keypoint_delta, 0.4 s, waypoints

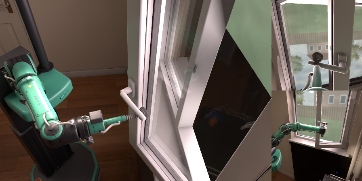R 33 603 443, 96 -1 27, -27 2 96, 40. Camera 2180, 1 75 67, 100 -1 0

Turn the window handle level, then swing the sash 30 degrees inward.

R451522479499503496501502497
